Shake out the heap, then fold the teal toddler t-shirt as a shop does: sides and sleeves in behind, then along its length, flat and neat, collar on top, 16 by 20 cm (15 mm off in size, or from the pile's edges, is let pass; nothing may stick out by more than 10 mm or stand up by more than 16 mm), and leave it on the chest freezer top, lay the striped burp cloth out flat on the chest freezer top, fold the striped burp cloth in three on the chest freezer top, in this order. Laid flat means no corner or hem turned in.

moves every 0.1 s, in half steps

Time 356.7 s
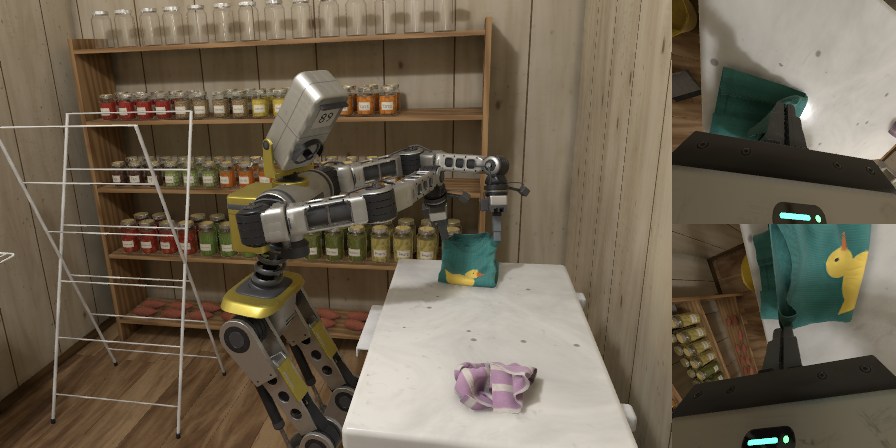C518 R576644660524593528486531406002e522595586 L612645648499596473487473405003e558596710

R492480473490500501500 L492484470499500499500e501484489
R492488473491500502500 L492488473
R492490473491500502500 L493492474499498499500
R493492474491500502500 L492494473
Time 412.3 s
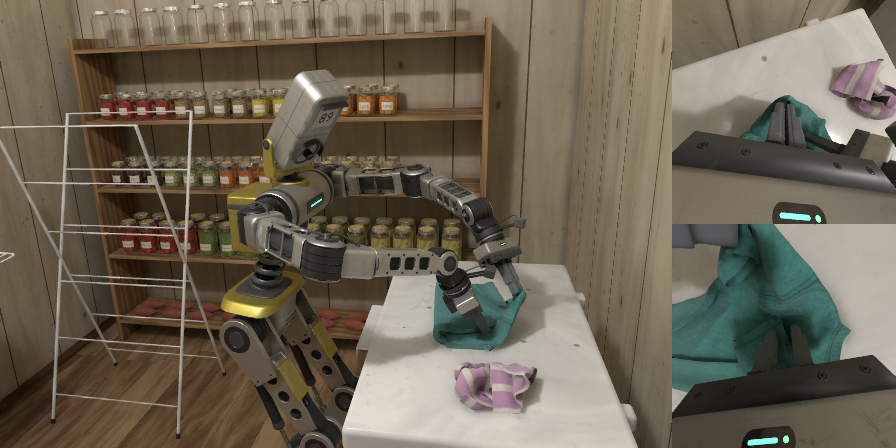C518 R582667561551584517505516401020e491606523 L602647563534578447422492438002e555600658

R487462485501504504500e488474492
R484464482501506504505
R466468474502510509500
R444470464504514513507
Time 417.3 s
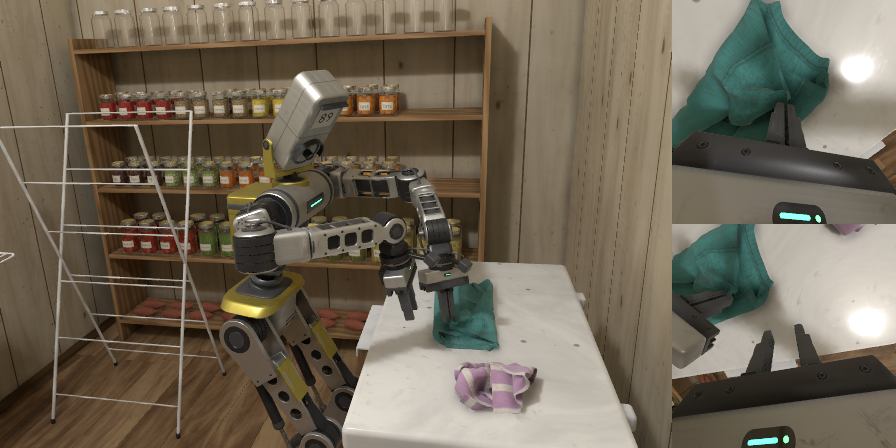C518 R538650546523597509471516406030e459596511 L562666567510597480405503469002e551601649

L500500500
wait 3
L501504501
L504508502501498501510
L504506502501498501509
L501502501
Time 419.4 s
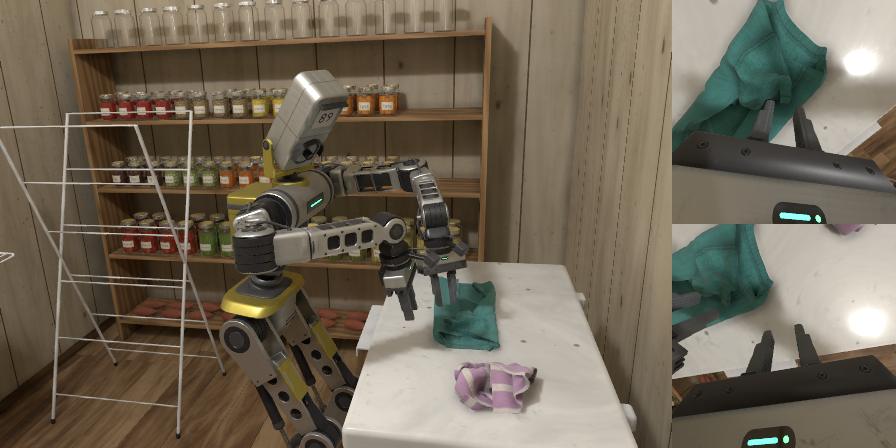C518 R537650545523597509471516406030e459596511 L562657572511598482404505472028e553594656

L524478578510518493500
L524476578510518493500e515468565
L526478576510518493500
L529492574509518492500
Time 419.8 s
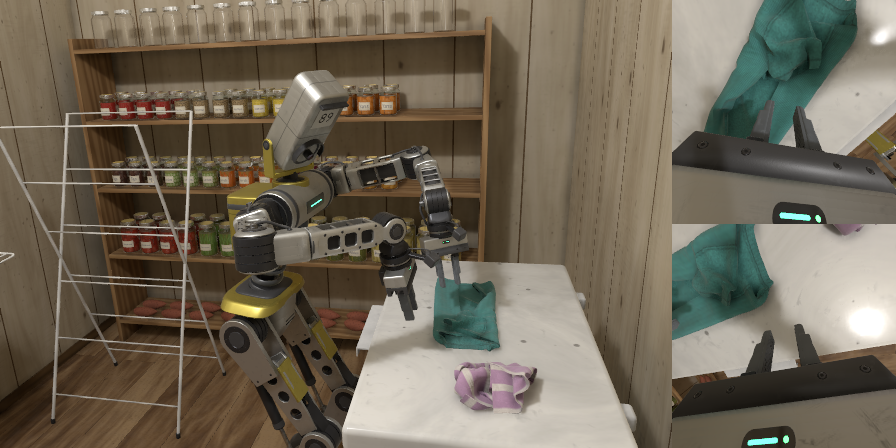C518 R537650546523597509471516406030e459596511 L568652591515598487402513487028e557588669

L533508567507516493503
L535514566507516493500
L535516566509516495500
L535514566507516493500
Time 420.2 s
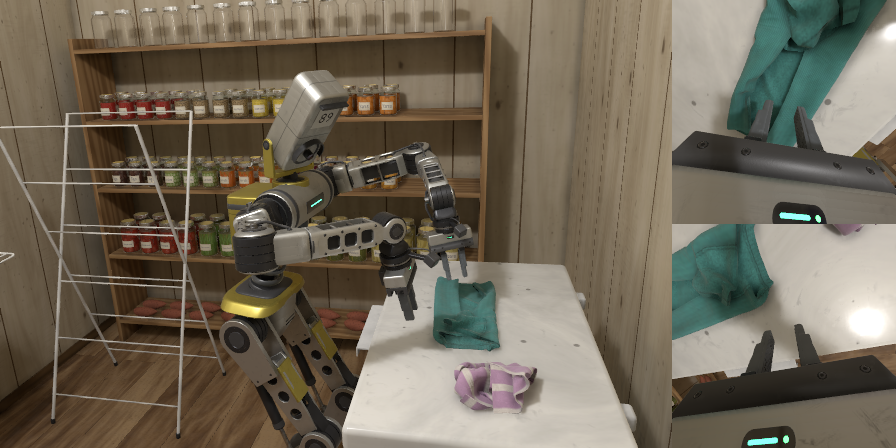C518 R538650546523597509471516406030e459596511 L574653603518598490402518498031e559588681

L535514563507516493500
L535514563507516493500
L535514563507516493500
L535514566507516493500
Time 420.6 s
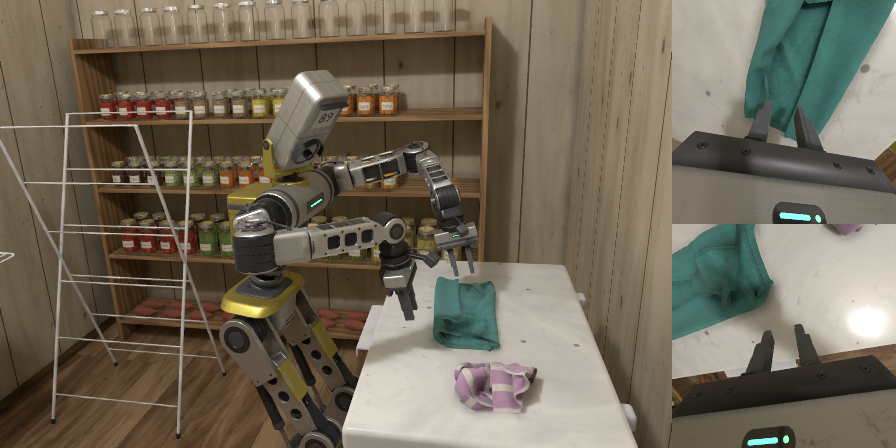C518 R538650546523597509471516406030e459596511 L583657619522597493404523513031e560589692

L534514561507516493500
L521510538
hold
L500500500501500499500
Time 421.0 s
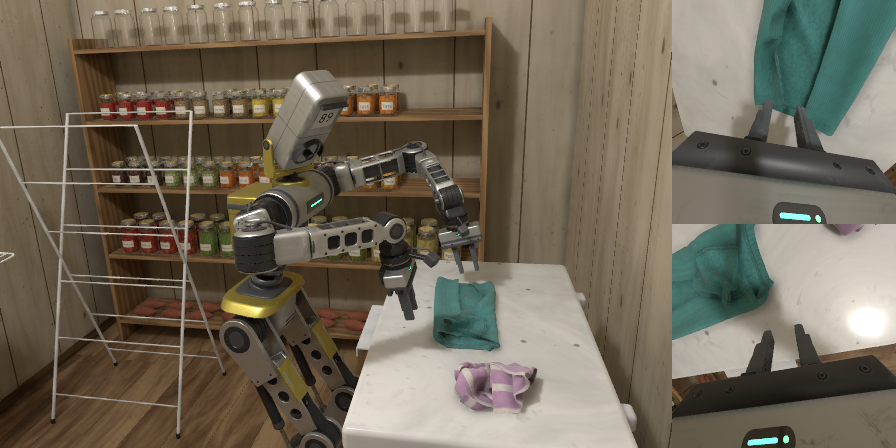C518 R538650546523597509471516406030e459596511 L588659627525597494405526520031e559590699

hold
hold
L503510500500488508500
L507518499501476516500
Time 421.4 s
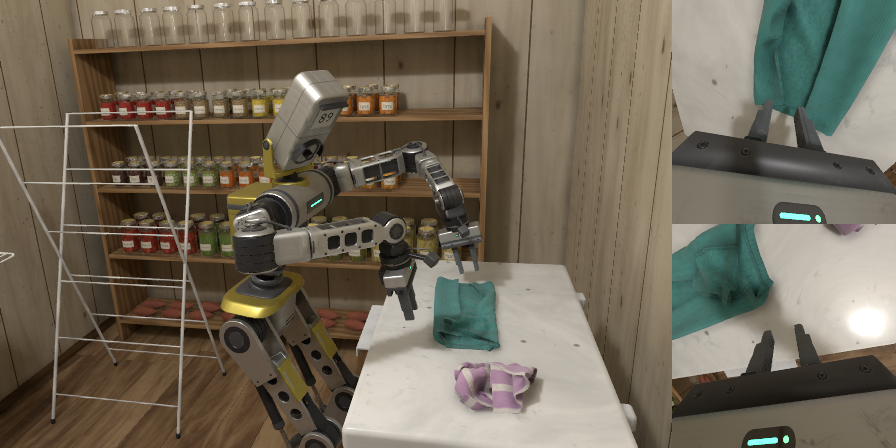C518 R537650546523597509471516406030e459596511 L588659627523597495405524518031e559591698

L510524496502472517500
L509522495501472516500
L507524496499472517500e504512478
L507522496499474517500
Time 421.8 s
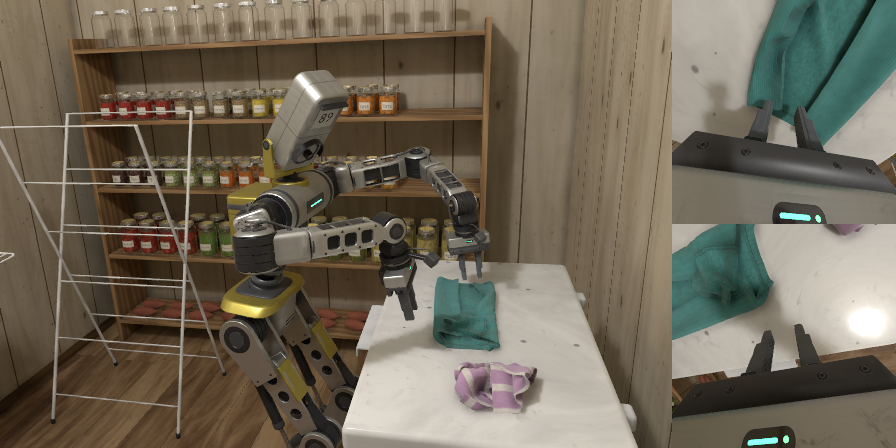C518 R538650546523597509471516406030e459596511 L590664626511599499401511497031e561594693

L507524499501484510500
L503526500501494504500
L501526501500498503500
L500524500500500503493
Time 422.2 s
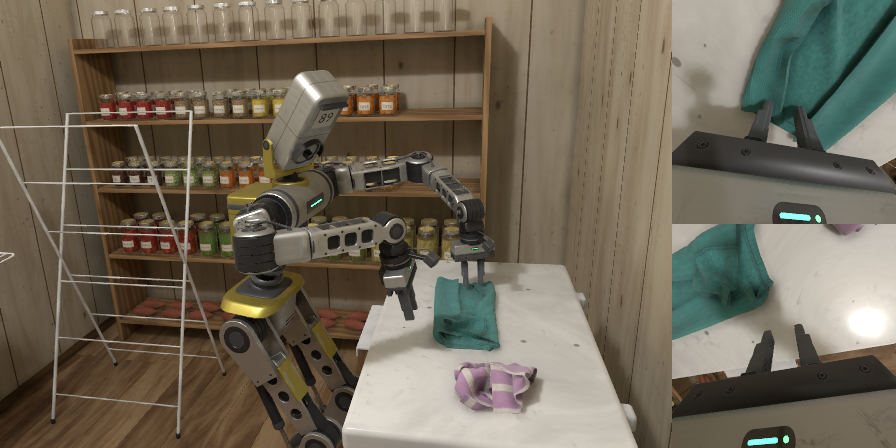C518 R538650546523597509471516406030e459596511 L590670626506600501401506490031e561597691

L503516500
L506506500500500500489
L506500500
L506500500500500500491
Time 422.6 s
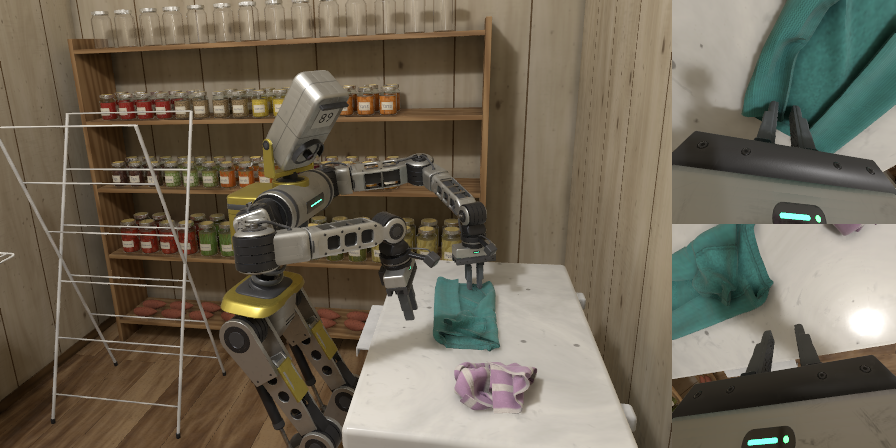C518 R538650546523597509471516406030e459596511 L591672626505600501401505490018e561599690

L506500500500500500494
L506500500500500500497
L506500500500500500495
L506500500500500500491
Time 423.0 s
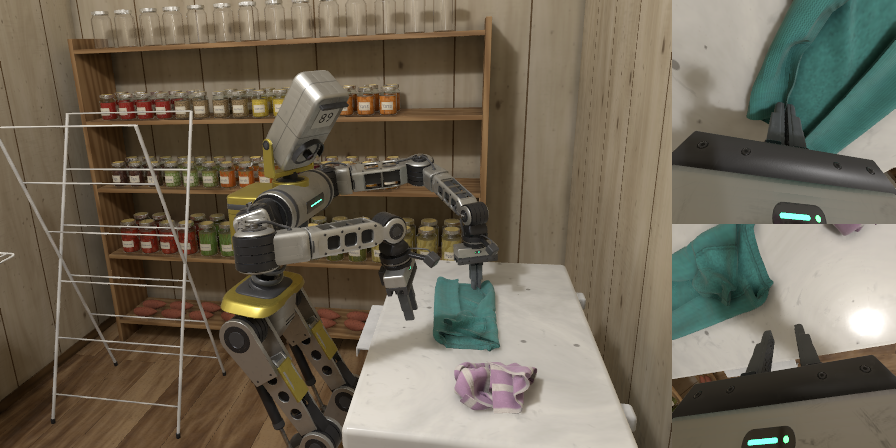C518 R538650546523597509471516406030e459596511 L592672626505600501401505490002e561599690

L507500502
L507500502
hold
hold
